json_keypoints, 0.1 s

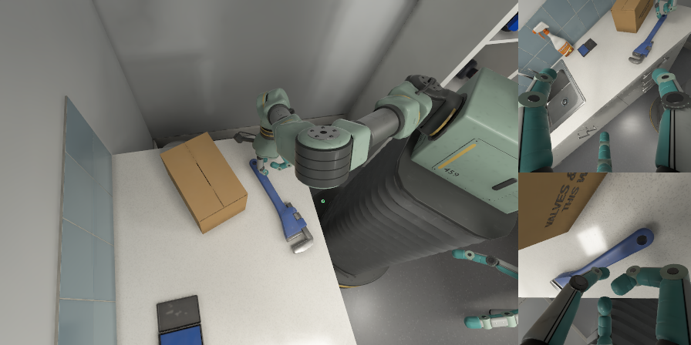R 281 -459 75, 25 20 -95, -96 17 -22, 9, tips 0 0 147, 16 9 108, -16 10 108. L 404 37 338, 38 -66 -65, -87 -49 0, 142, tips 0 82 147, 71 -41 147, -71 -41 147. Camera 664 -339 909, -40 -15 -91, -54 84 10
{"right": {"points": [250.7, -482.6, 188.4, 295.2, -461.1, 78.1, 267.2, -456.3, 71.6], "thumb": [0.0, 0.2, 146.6], "index": [16.0, 9.3, 108.4], "middle": [-16.3, 9.7, 108.1]}, "left": {"points": [358.4, 116.4, 415.3, 333.1, -3.0, 337.3, 474.2, 76.8, 337.9], "thumb": [0.0, 82.0, 146.6], "index": [71.1, -41.1, 146.5], "middle": [-71.1, -41.0, 146.5]}}

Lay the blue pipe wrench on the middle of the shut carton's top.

{"right": {"points": [284.3, -415.9, 203.6, 321.1, -395.1, 90.4, 292.8, -389.2, 86.0], "thumb": [0.0, 0.2, 146.3], "index": [16.2, 9.5, 108.8], "middle": [-16.3, 9.7, 108.0]}, "left": {"points": [358.8, 117.6, 415.0, 333.5, -1.9, 337.1, 474.7, 77.8, 337.7]}}
